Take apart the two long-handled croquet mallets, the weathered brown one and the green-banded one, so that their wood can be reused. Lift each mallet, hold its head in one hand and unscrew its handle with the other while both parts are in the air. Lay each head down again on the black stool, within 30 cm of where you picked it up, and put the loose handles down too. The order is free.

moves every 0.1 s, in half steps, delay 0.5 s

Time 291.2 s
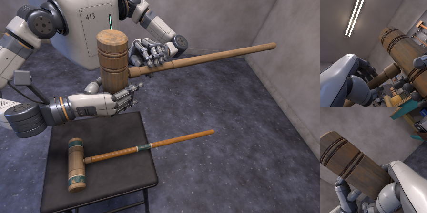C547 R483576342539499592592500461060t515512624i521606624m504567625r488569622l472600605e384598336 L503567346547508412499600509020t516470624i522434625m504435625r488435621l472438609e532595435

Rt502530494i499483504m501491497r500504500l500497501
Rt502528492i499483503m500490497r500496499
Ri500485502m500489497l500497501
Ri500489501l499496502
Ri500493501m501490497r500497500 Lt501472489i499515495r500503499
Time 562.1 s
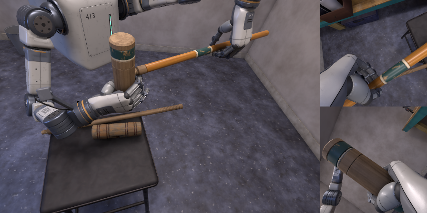C547 R491572346540473588588484455003t516537620i520562623m504548622r487555621l472585610e407623355 L553564378471582549456443569016t515470624i521439625m504439625r487439621l473442610e531537425

L493496505471500482500t500508500i500489500m500489500r500489500l500489500
L495496506469500481500t500510500i500487500m500487500l500484500
L495498506468502479500t500506500i500492500m500491500r500491500l500488500
L493498507468502479500m500497500l500492499
L495500506468502479500
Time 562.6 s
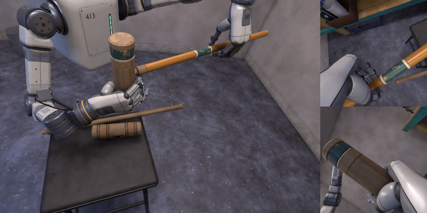C547 R491572346540473588588483455003t516537620i520563623m504548622r487555621l472585610e407623355 L553564378477588541453453575020t515473625i521437625m504438626r487438622l473441610e534538431

L495500506466502481500
L496500507468502482500t500499500l500499500
L496500507469500481500
L496502504469500481500
L496502504468502479500
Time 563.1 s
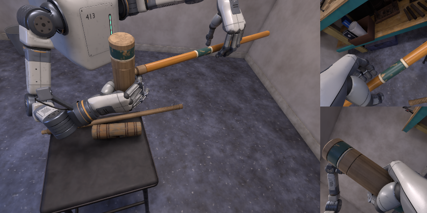C547 R491572346540473588588483455003t516537620i521563623m504548622r487555621l472585610e407623355 L552563378496599512448487584041t515481625i521425625m504425625r487425622l473424609e540543451

L498502506468502479500e491526559
L496502507468502479500
L498504506469500481500
L498504506469500481500
L498504506468502479500
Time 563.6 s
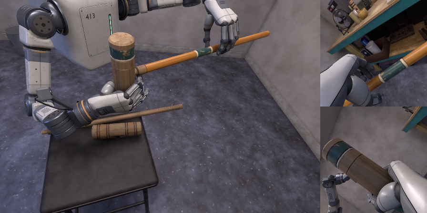C547 R491572346540473588588483455003t516537620i521563623m504548622r487555621l472585610e407623355 L552563378515597482450523583040t515481625i521425625m504426626r487425622l473423609e541550467

L498504506466502481500
L499504504466500481500
L497504503468500479500
L499506504468500479500
L499506504468500479500
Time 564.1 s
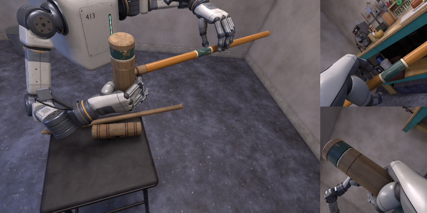C547 R491572346540473588588483455003t516537620i521563623m504548622r487555621l472585610e407623355 L552563379533583455459556572040t515481625i521425625m504426626r487425622l473423609e538558481

L500504503468502479500
L500504503468502479500
L500506503466500478500
L499504501466500478500e504524490
Rt500515495m500500501 L499502501466500478500
